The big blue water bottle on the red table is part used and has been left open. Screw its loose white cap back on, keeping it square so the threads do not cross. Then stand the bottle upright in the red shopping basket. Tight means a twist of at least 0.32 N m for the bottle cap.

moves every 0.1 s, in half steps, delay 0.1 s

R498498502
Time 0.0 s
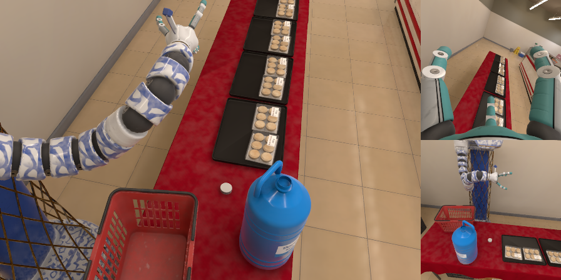C548 R485625485505507600599514494142t500418647i571541647m429541647e435665398

R498504502
R498514502e500514500
R498530502e500530500
R497546504e500546500
R498558502e498556500
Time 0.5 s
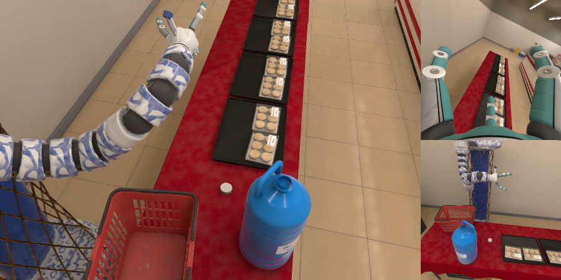C548 R485628485505507600599515494142t500418647i571541647m429541647e435667398

R497560504e498558500
R498556502e498556500
R498550502e500552500
R498552502e500552498
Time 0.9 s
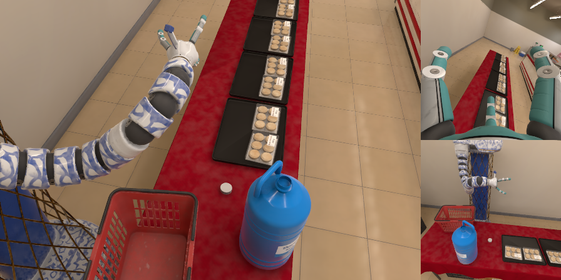C548 R485637485505507600599515494142t500418647i571541647m429541647e435677398

R498548502e500550498
R498550502e500550498
R498546502e502548500
R498550502e500550500
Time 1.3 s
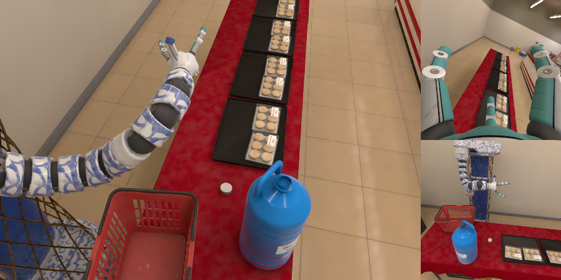C548 R485647485505507600599515494142t500418647i571541647m429541647e435685398

R498548502e500550500
R498546502e502548498
R498536502e506542499
R497522504e506528499
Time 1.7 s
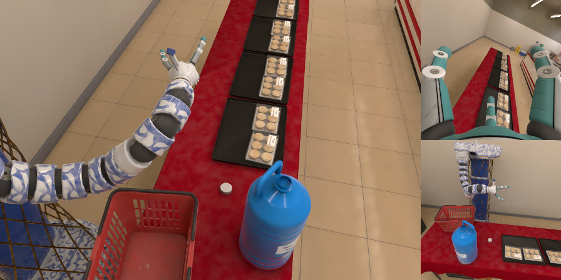C548 R485656485505507600599515494142t500418647i571541647m429541647e435694398

hold
hold
hold
R500510498495500497500t500507500i494497500m506497500
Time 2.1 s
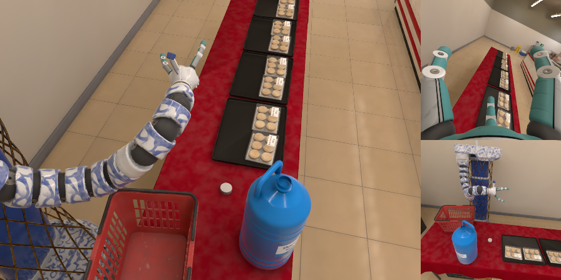C548 R485658485505507600599515494142t500418647i571541647m429541647e435698399

R503520496489500494500t500512500i490494500m510494500
R510538492480500488500t500511500i490494500m510494500
R516554489471498482500t500509499i491495499m509495499
R525570487462498478500t500506500i491495500m509495500
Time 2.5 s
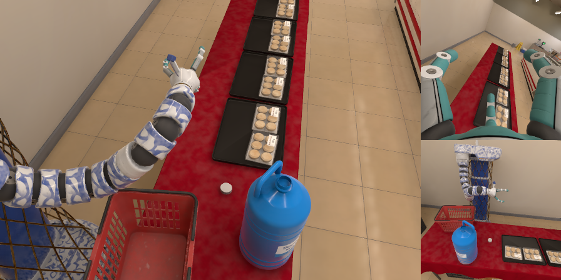C548 R486662485505512599599511494126t500429647i562535647m438535647e436697397

R529580486456498475500t500505500i490495500m510495500
R529588486455498473500t500505500i490494500m510494500
R532590482455498471500t500507500i490494500m510494500
R532594482453498468500t500508500i490494500m510494500
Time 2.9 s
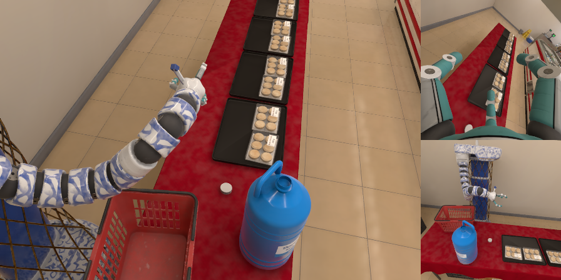C548 R491676482507534594600495494105t500436647i551530647m449530647e440694395

R532596484453496468500t500508500i490494500m510494500
R534598484453496468500t500508500i491495500m509495500
R534598482453498470500t500508500i496498500m504497500
R532598482453498468500t500509500i497498500m503498500
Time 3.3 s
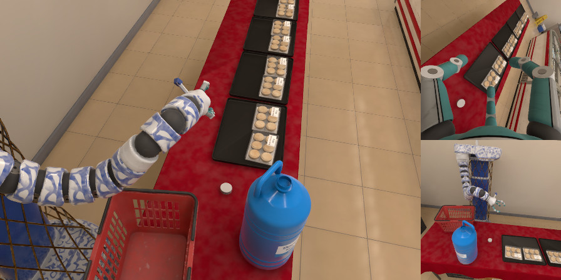C548 R498695478515559580596474501078t500447647i538522647m462522647e440693396

R530596482453498468500t500510500
R528594481453496470500t500505499i490494498m510495498
R529590479453496472500t500504500i499499500m501500500
R525588478453496472500t500507499i492495498m508495498
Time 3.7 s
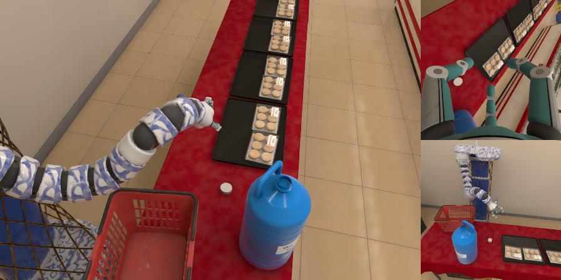C548 R503711474524573564591460511067t500456647i535520647m465520647e438694400

R522588480453498472500t500502501i504502501m496502501
R518588479453498472500
R516588479450496474500t500498500i505503501e467518540
R517588475450496476500
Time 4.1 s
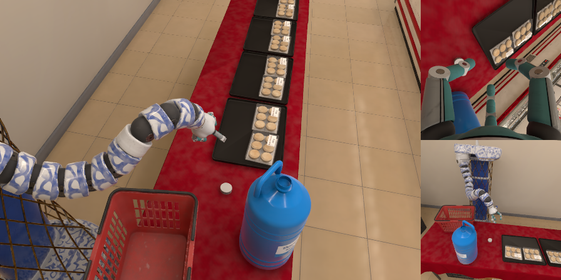C548 R509729469537584540582450528065t500459647i535520647m465520647e434697406

R516588473450496476500
R514590470450496476500
R513594468450496476500
R514592470449494478500
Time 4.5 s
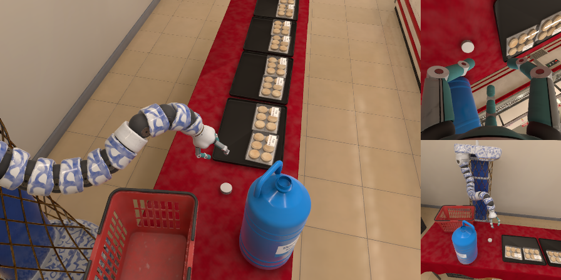C548 R512745463548586515574451545067t500459646i536521647m464521647e428701414

R513594468449494480500
R509596465449496482500
R509590467451496480500
R504578472458494483500
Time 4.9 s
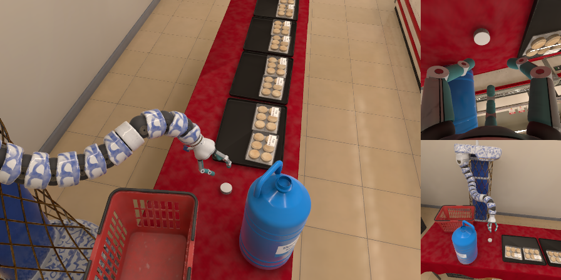C548 R516761456558581492567459562067t500459646i536521647m464521647e421708423

R502562478466496487500
R499538485
R497518495491500496500
hold
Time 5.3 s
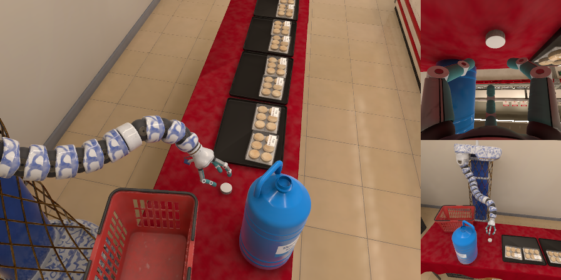C548 R517770452564574479563466570067t500459646i536521647m464521647e416713432

hold
hold
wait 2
R496500499
hold
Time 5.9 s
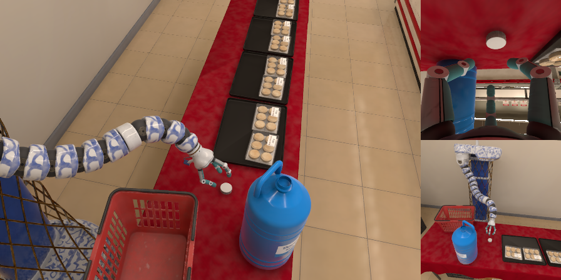C548 R516771452564574479563466570067t500459646i536521647m464521647e415713432

hold
hold
R504506501
R510518500
R522538502
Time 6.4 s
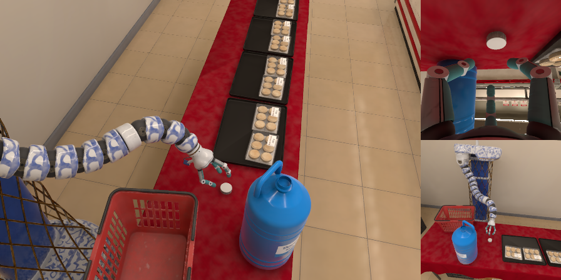C548 R516771452564574479563466570067t500459646i536521647m464521647e415713432

R532550504e522496543
R534558505e530496545
R534556505e535494538
R526548503e535482538
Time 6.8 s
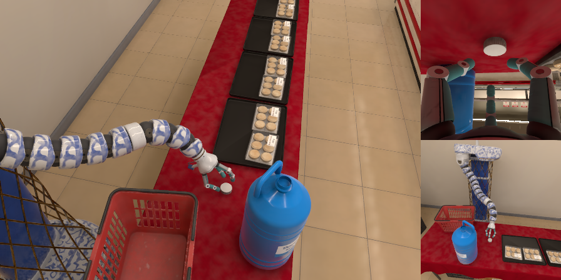C548 R521780452563574478563467570067t500459646i536521647m464521647e418712439

R516542501e531476531
R512526502502498500500e525480517
R505520497
hold
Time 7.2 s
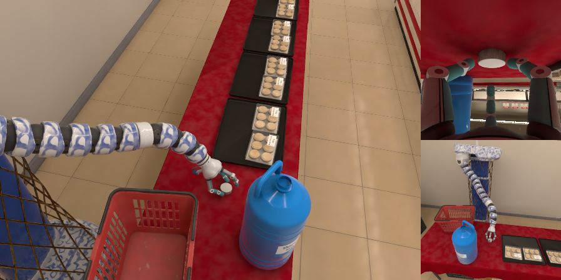C548 R525788452564574478563467570067t500459646i536521647m464521647e423709444

hold
hold
Rt500511501i490494500m510494500
Rt500503500i496498499m505497499
Rt500503500i496498500m504498500
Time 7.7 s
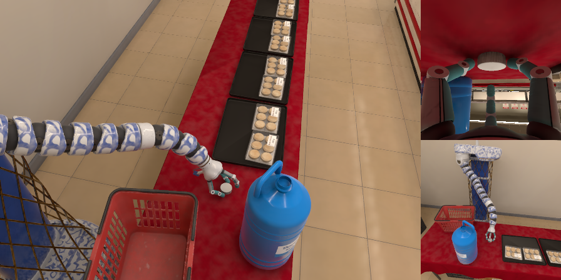C548 R526789452563574479563466570064t500461647i535520647m465520647e424709444

Rt500501500m502499500
Rt500506499i495497499m505497499
Rt500510498i490494497m510495497
Rt500511497i487492496m511494496
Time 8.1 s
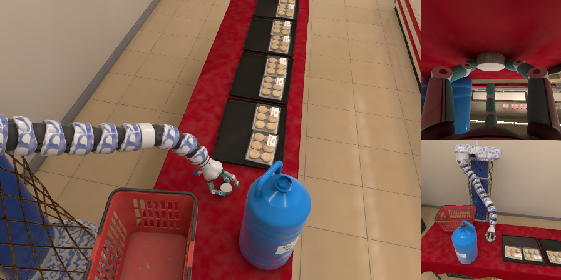C548 R526789452563574479563466570054t500465647i531518647m471517647e424709444

hold
Rt500510498i490489497m505497499
Ri492488497
hold
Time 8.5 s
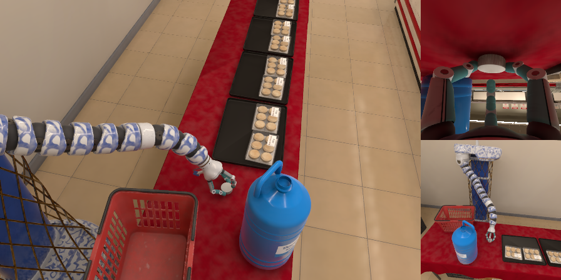C548 R526789452563574479563466570043t500467646i527520646m481511643e424709444

hold
hold
R498496502
R498484502t500509497i493487496e504484503
R498468500e504466503
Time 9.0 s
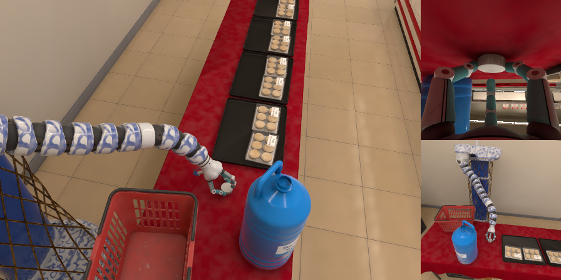C548 R526789452563574479563466570042t500467647i527520646m483510643e424709444

R498450500e504450503
R498438500e500444502
R498434502e498444502
R498438502e498446502
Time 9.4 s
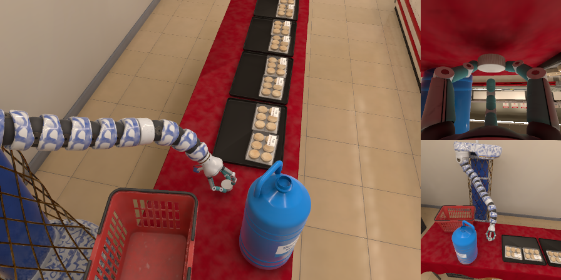C548 R526782452563574479563466570042t500467647i528519646m483510643e424702445

R498444498e500450500
R498452498e502454498
R498452498e502452500
R498452500e502452500
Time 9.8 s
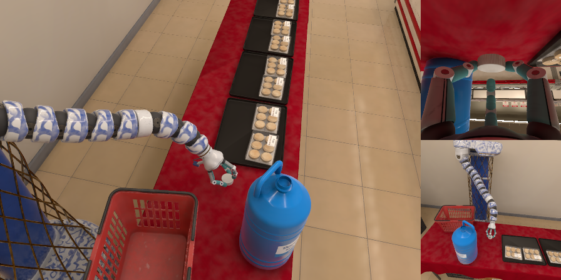C548 R526772452563574479563466570042t500467647i528519646m483510643e424693445

R498450500e502452500
R498450500e502452500
R498456500e504454501
R498466500e506458501
